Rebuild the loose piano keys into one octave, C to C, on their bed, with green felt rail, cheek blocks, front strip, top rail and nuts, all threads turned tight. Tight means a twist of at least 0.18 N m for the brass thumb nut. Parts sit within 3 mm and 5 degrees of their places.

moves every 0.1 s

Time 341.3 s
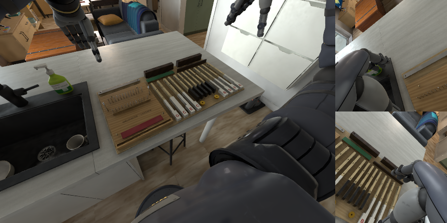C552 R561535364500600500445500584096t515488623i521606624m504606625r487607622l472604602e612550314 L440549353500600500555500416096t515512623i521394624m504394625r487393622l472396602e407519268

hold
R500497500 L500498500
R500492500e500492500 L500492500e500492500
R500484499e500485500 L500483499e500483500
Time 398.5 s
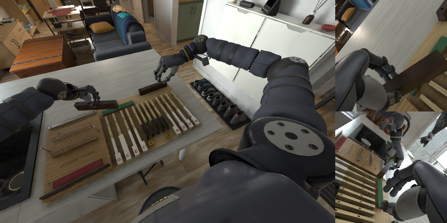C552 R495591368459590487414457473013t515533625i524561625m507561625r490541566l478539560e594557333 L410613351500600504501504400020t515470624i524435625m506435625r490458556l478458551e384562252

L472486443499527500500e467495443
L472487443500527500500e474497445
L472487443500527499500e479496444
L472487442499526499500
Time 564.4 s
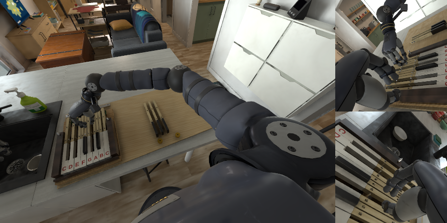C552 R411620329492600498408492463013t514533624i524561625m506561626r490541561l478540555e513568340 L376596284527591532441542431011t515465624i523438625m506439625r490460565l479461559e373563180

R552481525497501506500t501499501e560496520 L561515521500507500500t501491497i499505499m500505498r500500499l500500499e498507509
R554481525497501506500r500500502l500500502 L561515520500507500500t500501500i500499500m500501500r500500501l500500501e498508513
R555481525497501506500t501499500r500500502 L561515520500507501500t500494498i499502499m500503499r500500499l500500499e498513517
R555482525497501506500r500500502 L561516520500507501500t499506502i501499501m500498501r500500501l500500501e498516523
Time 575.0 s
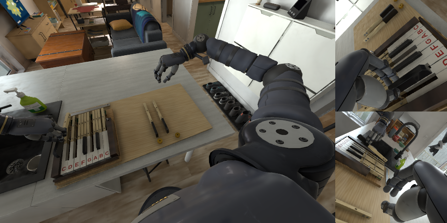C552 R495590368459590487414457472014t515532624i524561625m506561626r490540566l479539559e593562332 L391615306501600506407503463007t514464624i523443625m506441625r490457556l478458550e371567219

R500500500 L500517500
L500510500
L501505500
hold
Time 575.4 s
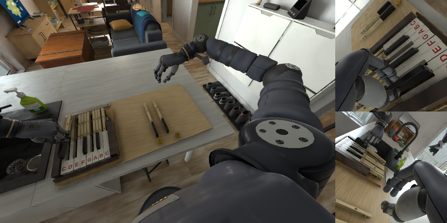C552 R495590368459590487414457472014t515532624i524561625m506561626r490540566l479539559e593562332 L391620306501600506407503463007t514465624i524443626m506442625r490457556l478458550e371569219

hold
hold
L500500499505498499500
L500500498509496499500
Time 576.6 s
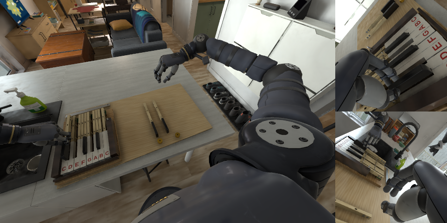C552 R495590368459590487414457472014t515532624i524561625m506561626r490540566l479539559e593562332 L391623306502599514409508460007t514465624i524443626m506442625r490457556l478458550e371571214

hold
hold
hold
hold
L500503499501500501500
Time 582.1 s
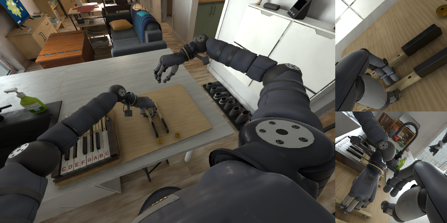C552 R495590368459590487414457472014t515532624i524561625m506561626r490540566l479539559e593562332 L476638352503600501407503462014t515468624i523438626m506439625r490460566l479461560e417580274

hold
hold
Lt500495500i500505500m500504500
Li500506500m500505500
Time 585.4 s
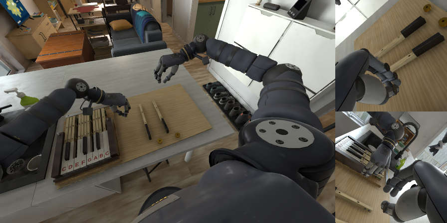C552 R495590368459590487414457472014t515532624i524561625m506561626r490540566l479539559e593562332 L448623343503600501408503462000t515458624i524450625m506450625r490460561l479461555e395573262

L525514508500501500500m500501499
L529516509500502500500t500501500i500498500m500498500r500500501l500500501
L530516509t500506501i501492501m500492501r499499503l500501504
L529516509500502500500t500509500i501490500m500490500r500500504
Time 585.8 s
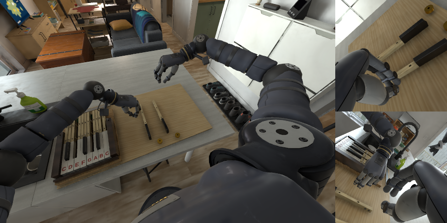C552 R495590368459590487414457472014t515532624i524561625m506561626r490540566l479539559e593562332 L459629346503600501407503464000t515460624i524447625m506447625r490459562l479461556e404576268

L525514508t500508500i500492500m500492500l500500504
L518510505501501500500r500500502l500500502
L511506503r500500502e508500506
L505502501r500501501
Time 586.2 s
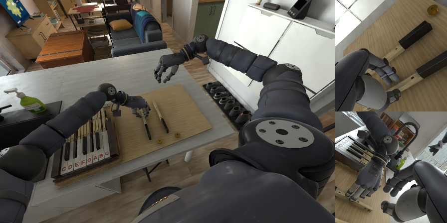C552 R495590368459590487414457472014t515532624i524561625m506561626r490540566l479539559e593562332 L468634349503600501406503466013t515467624i524439625m506439625r490459565l478461560e411578271

Lr500501501
hold
hold
L500504500
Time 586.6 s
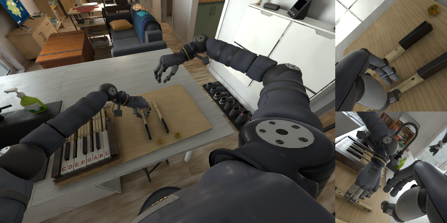C552 R495590368459590487414457472014t515532624i524561625m506561626r490540566l479539559e593562332 L468634349503600501406503466014t515467624i524439625m506439625r490460566l478461560e411578272

L500507500
L499509500
L499508500
L500507499
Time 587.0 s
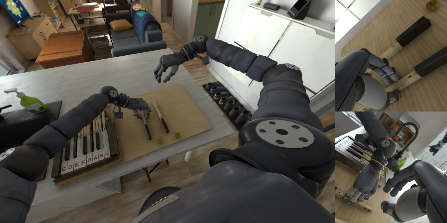C552 R495590368459590487414457472014t515532624i524561625m506561626r490540566l479539559e593562332 L468638349503600501406503466014t515467624i524439625m506439625r490460566l478461560e412580271

L501504499
L500502500
hold
L500500500
Lt500497500i500504500m500504500
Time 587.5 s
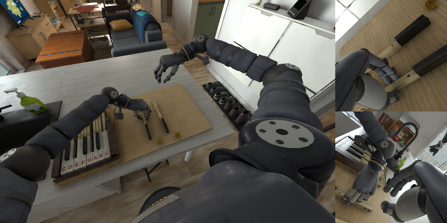C552 R495590368459590487414457472014t515532624i524561625m506561626r490540566l479539559e593562332 L468638349503600501406503466014t515467624i524439625m506439625r490460566l478461560e412580271

Lt500496500i500505500m500505500
Li500505500m500505500
Lt500499500i499501500m500501500
Lt501494498i499503498m500502498r500500499l501500499
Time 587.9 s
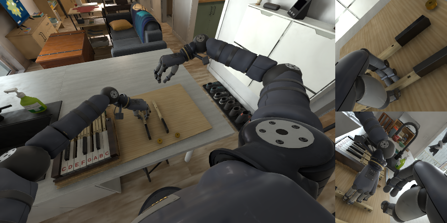C552 R495590368459590487414457472014t515532624i524561625m506561626r490540566l479539559e593562332 L468638349503600501406503466009t515466625i524442626m507442626r490460566l478461560e412580271

Lt501488496i499505497m499504497r500500497l501500497
Lt502486495i499507497m499506497
Lr500500497l501500497
Lr500500497l501500497
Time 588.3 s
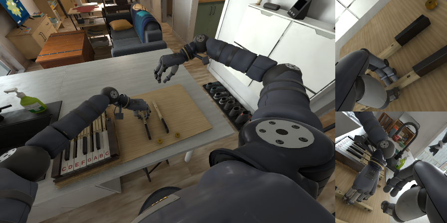C552 R495590368459590487414457472014t515532624i524561625m506561626r490540566l479539559e593562332 L468639349503600501406503466007t515464624i524442625m506442625r490460563l479461557e412580271

Lt501488496r500500497
Lr500500497l500500498
L500499500r500500497l500500498
L500495500
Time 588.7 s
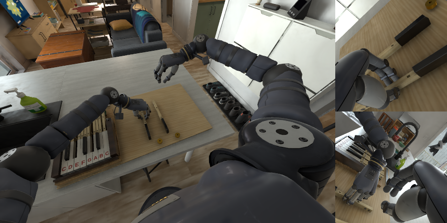C552 R495590368459590487414457472014t515532624i524561625m506561626r490540566l479539559e593562332 L468638349503600501406503466007t515464624i524442625m506442625r491460559l479461554e412580271

L500489499r500499498l500499498
L497481499
L493475497
L481472494r499499499l500499499
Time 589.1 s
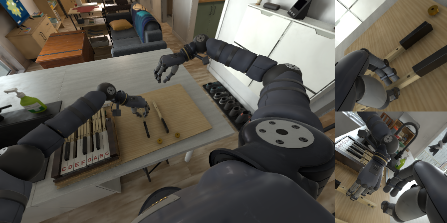C552 R495590368459590487414457472014t515532624i524561625m506561626r490540566l479539559e593562332 L467631348503600502406503466007t515464624i524442625m506442625r491459557l479460552e409577271

L470472490e475486488
L455475486500499500500e468486481
L445479482r500498499l500499500e466489476
L439482480499499499500e466491470
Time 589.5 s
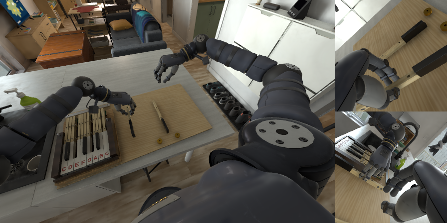C552 R495590368459590487414457472014t515532624i524561625m506561626r490540566l479539559e593562332 L449621343503600502406503465007t515464624i524442625m506442625r490458556l478459551e396572263

L439482479499499499500e470491471
L439482480e474491472
L440483481500499500500e478492475
L445488482e482493477
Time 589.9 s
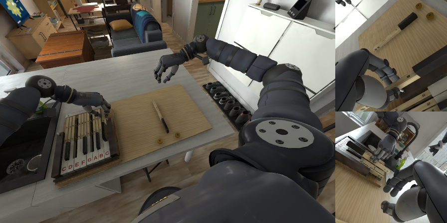C552 R495590368459590487414457472014t515532624i524561625m506561626r490540566l479539559e593562332 L423613335504600502407504463007t515464624i524442625m506442625r490457556l478458551e384568251

L453494485e487493482
L466505489e493499489
L479515493499499501500e497505493
L491522497
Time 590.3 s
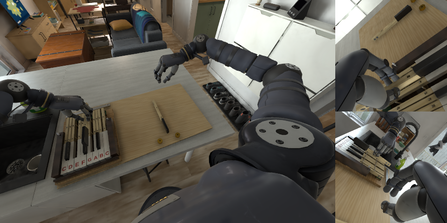C552 R495590368459590487414457472014t515532624i524561625m506561626r490540566l479539559e593562332 L408614330503600502407504463007t515464624i524442625m506442625r490457556l478458551e381568245

L497522499
L500517500
L500511500
L500505500
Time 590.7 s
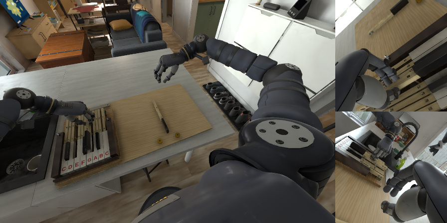C552 R495590368459590487414457472014t515532624i524561625m506561626r490540566l479539559e593562332 L407622330503600501407503462007t515464624i524442625m506442625r490457556l478458551e381571245

hold
hold
hold
L501501500
L501502500501499500500
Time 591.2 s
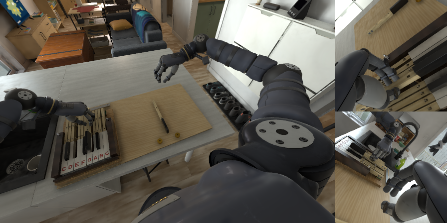C552 R495590368459590487414457472014t515532624i524561625m506561626r490540566l479539559e593562332 L407623330503600502408503462007t515464624i524442625m506442625r490457556l478458551e381572245

L501503500
L500504499
L500505499
L500505500
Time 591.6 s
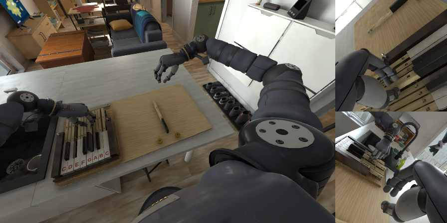C552 R495590368459590487414457472014t515532624i524561625m506561626r490540566l479539559e593562332 L407625329503600502408504461007t515464624i524442625m506442625r490457556l478458551e381573244

L500505500
L500504500
hold
hold
hold
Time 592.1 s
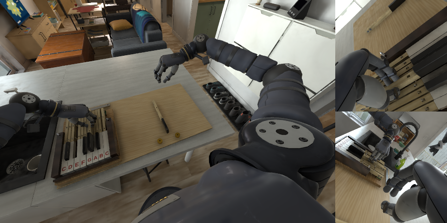C552 R495590368459590487414457472014t515532624i524561625m506561626r490540566l479539559e593562332 L407626330503600502408504461007t515464624i524442625m506442625r490457556l478458551e382573244

L500502500
L500504500
L500504500
L500502500t500491497i499505499m500505498
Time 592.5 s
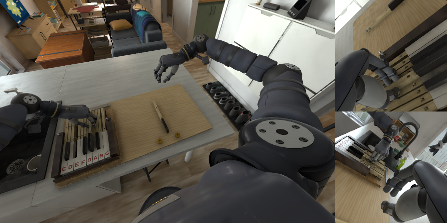C552 R495590368459590487414457472014t515532624i524561625m506561626r490540566l479539559e593562332 L407627330503600502408504461007t515464624i524442625m506442625r490457556l478458551e382574244

L500501500t500497499i500502499m500502499
Lt500501500i500499500m500499500
Lt500502500i500498500m500498500
hold
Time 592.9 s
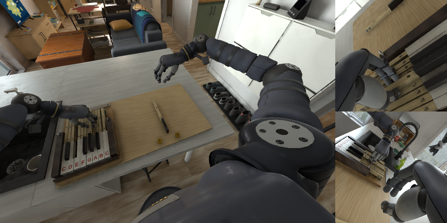C552 R495590368459590487414457472014t515532624i524561625m506561626r490540566l479539559e593562332 L407627330503600502408503461010t515465624i524440625m506440625r490457556l478458551e382574245

hold
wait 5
L500500500t500503501i500499500m500499500
L500499500t500504501i500498500m500498500
hold
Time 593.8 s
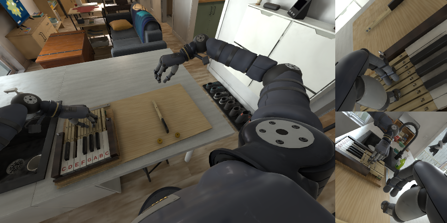C552 R495590368459590487414457472014t515532624i524561625m506561626r490540566l479539559e593562332 L407627330503600502408503461014t515468624i524439625m506439625r490457556l478458551e382574245

Lt500503500
hold
hold
Lt500499500i500499500m500499500r500501504l501502502
Lt500499500l501502503
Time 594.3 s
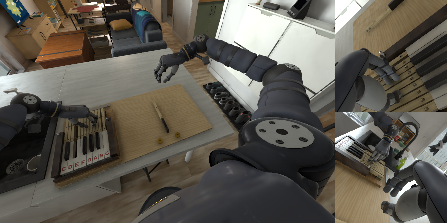C552 R495590368459590487414457472014t515532624i524561625m506561626r490540566l479539559e593562332 L407627330503600502408504461017t515470624i524438625m506438625r490458557l478459552e382574245

L500499499r500503504l500502506
L500495499t500501500r500501505l500501505
L500490500r500501505
L501483500r500500504
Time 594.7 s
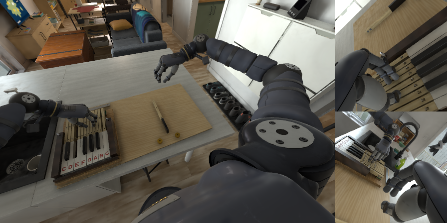C552 R495590368459590487414457472014t515532624i524561625m506561626r490540566l479539559e593562332 L407625330503600502408504461017t515470624i524437625m506437625r490460563l478461558e382573244

L503478501t500498500i500502500m500502500r500500503l501500502
L511476502t501496499i499502499r500500501
L521480503t500498500i500501500r500500501l500500501e499488504
L536490505t501497499i499502499m500501499r500500499
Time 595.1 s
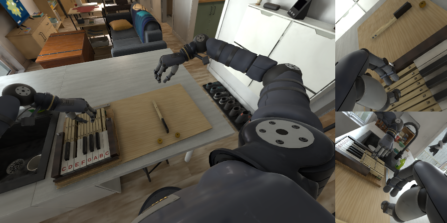C552 R495590368459590487414457472014t515532624i524561625m506561626r490540566l479539559e593562332 L412616330503600502408503461013t515467624i524439625m506439625r490460566l479461560e381569245

L548499507t500500501i500500501m501500500r499500500
L556506509t500497500i500501500m500502500r500500499
L560509510t501492498i500503499m500504499r500500497l501499498
L562511509500501500500t500501500i500499500m500499500r500500501l501500500e519506524
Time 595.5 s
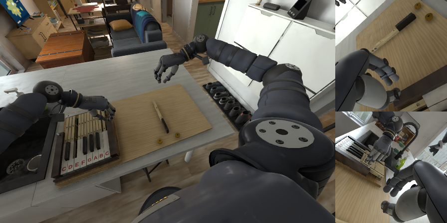C552 R495590368459590487414457472014t515532624i524561625m506561626r490540566l479539559e593562332 L434618334503600502408503462008t515464623i524441625m506441625r490460565l479461559e386571252

L562510509m500498501e521503525
L561510510500500500500i500498501r500500502e524504526
L562510509e527505526
L562510509e531507526
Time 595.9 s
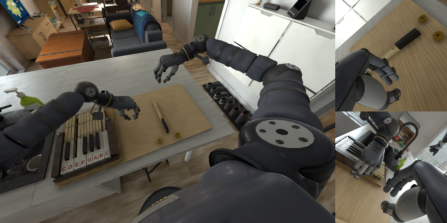C552 R495590368459590487414457472014t515532624i524561625m506561626r490540566l479539559e593562332 L461622338502600501407503462013t515467624i523439625m506439626r490460566l479461559e396573263

L561510509e533505525
L558512509e535505524
L554512508e535504521
L543512506
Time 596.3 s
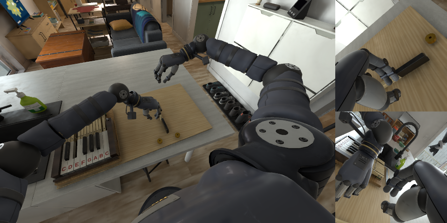C552 R495590368459590487414457472014t515532624i524561625m506561626r490540566l479539559e593562332 L486627341502600501407503462013t515467624i523439626m506439626r490460566l479461559e411575273

L531511505
L517510502
L507507501
hold
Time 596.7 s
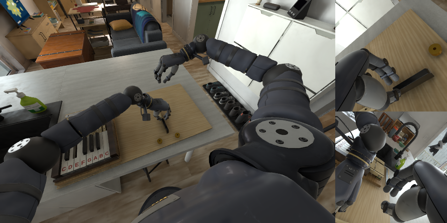C552 R495590368459590487414457472014t515532624i524561625m506561626r490540566l479539559e593562332 L495632343502600501408503462013t515467624i523439626m506439626r490460566l479461559e418577276

hold
hold
L500503499
L500507499500501499500
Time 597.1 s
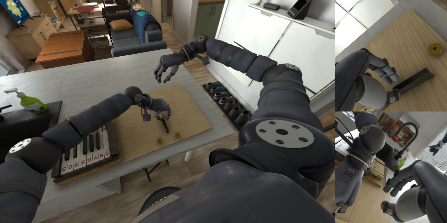C552 R495590368459590487414457472014t515532624i524561625m506561626r490540566l479539559e593562332 L495632343503600502408503462013t515467624i523439626m506439626r490460566l479461559e419578276

L499509499
L499508500
L499506500
L500505500
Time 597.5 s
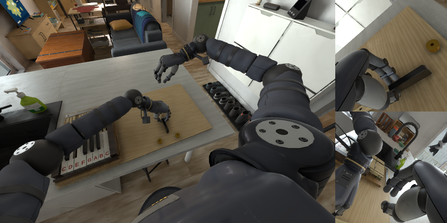C552 R495590368459590487414457472014t515532624i524561625m506561626r490540566l479539559e593562332 L495636343503600502407504463013t515467624i523439626m506439626r490460566l479461559e419580275

hold
hold
hold
Lt500496501i500505500m500506500
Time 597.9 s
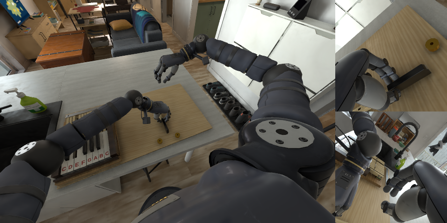C552 R495590368459590487414457472014t515532624i524561625m506561626r490540566l479539559e593562332 L495636343503600502407504463013t515467624i523439626m506439626r490460566l479461559e419580275

hold
Lt500495500i500506500m500506500
L500500499t500495498i500502499m500502498
Lt501489496i499504498m500504497r500500498l500500498
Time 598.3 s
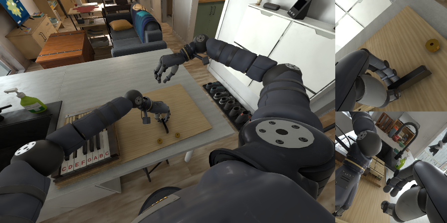C552 R495590368459590487414457472014t515532624i524561625m506561626r490540566l479539559e593562332 L495636343503600502407504463009t515466625i524442626m507442626r490460566l479461559e419580275

Lt502484494i499506497m499506496r500500497l500500497
L500500500t502484494r500500497
Li498508498m499508497r500500497l501499497
Lt501485495i498508497r500500497
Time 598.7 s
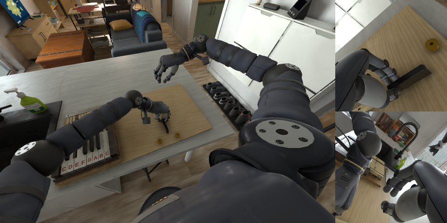C552 R495590368459590487414457472014t515532624i524561625m506561626r490540566l479539559e593562332 L495636343503600502407504463007t515464624i524442626m506442626r490460562l479460556e419580275

Lr500500497l501499498
Lm500508496r500500497l500500498
L500497500
L500493500t502485495r500499497l500500498
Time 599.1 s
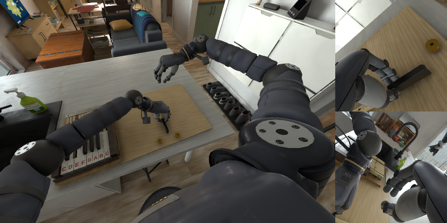C552 R495590368459590487414457472014t515532624i524561625m506561626r490540566l479539559e593562332 L495636343503600502407504463007t515465624i524443625m507443626r490460559l479460553e419580275

L499486499
L496479498
L488474496r499499499l500499499
L477473492e475483493
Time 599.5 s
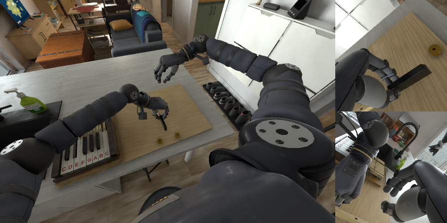C552 R495591368459590487414457472014t515532624i524561625m506561626r490540566l479539559e593562332 L491627341503600502407504463007t515465624i524443625m507442626r490459557l479459552e416576275

L463477487500500501500
L450482482i499507498r500498499l500499499
L442486479500500500500
L439488478501500500500
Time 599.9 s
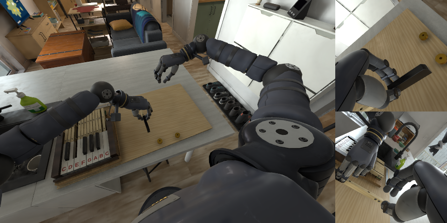C552 R495590368459590487414457472014t515532624i524561625m506561626r490540566l479539559e593562332 L470619334503600503407503463007t515465624i524443626m507442626r490457556l478458551e399572266

L439488477e460494462
L439488478e464491462
L438488478500500501500e469492462
L438488478e473493461
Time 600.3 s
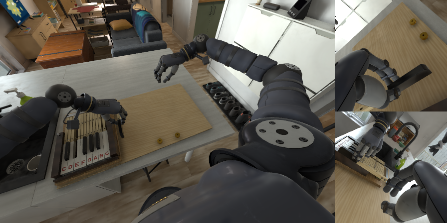C552 R495590368459590487414457472014t515532624i524561625m506561626r490540566l479539559e593563332 L444614325502600504407503462007t515465624i524443626m507442626r490457556l478458551e384569249

L438488478e476493460
L438488478501501500500e480493463
L438488478
L439488478
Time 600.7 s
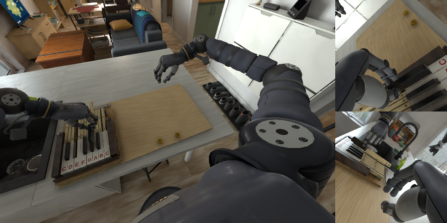C552 R495590368459590487414457472014t515532624i524561625m506561626r490540566l479539559e593562332 L417609316502600505407504463007t515465624i524443626m507442626r490457556l478458551e375566233

L444492480500500501500
L452498483
L464507487e496498484
L478517492500500500500
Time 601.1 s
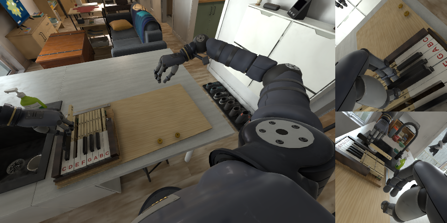C552 R495590368459590487414457472014t515532624i524561625m506561626r490540566l479539559e593563332 L399609309502600506407504463007t515465624i524443626m507442626r490457556l478458551e371566223

L489523496
L496526499
L500522500
L501515500
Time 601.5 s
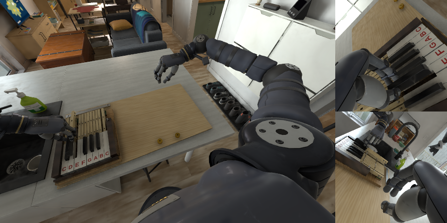C552 R495591368459590487414457472014t515532624i524561625m506561626r490540566l479539559e593563332 L397619308502600506407504463007t515465624i524443626m507442626r490457556l478458551e372570222

L500508500
hold
hold
hold
hold
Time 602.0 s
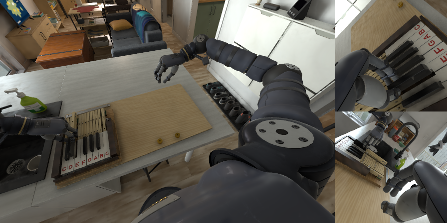C552 R495591368459590487414457472014t515532624i524561625m506561626r490540566l479539559e593562332 L397621309502600506407504463007t515465624i524443626m507442626r490457556l478458551e372570222

L500500500501499499500
L500500500501499498500
L500502499
L500505500
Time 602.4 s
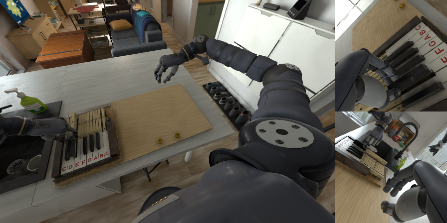C552 R495591368459590487414457472014t515532624i524561625m506561626r490540566l479539559e593562332 L397621309503600506408506462007t515465624i524443626m507442626r490457556l478458551e372571222

L500506500
L500506500
L500504500
L500503500
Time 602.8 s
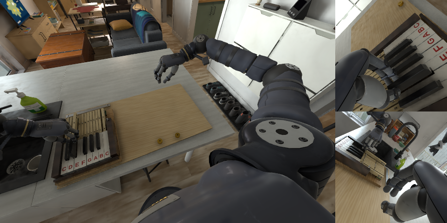C552 R495591368459590487414457472014t515532624i524561625m506561626r490540566l479539559e593563332 L397624309503600506408505462007t515465624i524443626m507442626r490457556l478458551e373572222

hold
L500501499
hold
hold
